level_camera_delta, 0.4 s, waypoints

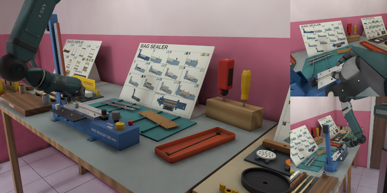R -245 224 840, -1 67 74, 100 -3 5, 13, tips 15 27 124, 16 66 125, 6 44 75. Base. Camera 1138, 0 26 96, 100 1 0

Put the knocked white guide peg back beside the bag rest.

R499533505500499500500t500500500i500501500m500500500 B500500500
